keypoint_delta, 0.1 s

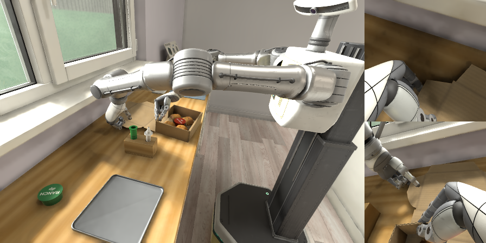R -80 413 769, -15 71 -69, -90 18 39, 0, tips 17 42 134, 20 56 136, 7 48 68, -11 47 60. L -236 433 749, 33 75 57, 66 -61 43, 23, tips 14 -23 134, 16 -79 135, 7 -47 80, -11 -43 71. Base. Camera 468, 4 48 88, 100 -7 0

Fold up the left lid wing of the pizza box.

R499503500505499498497500502t501514495i500486494m500499500r500499500 L500500500497503498503497502t500500500i501501500m500500500r500500500 B500500500
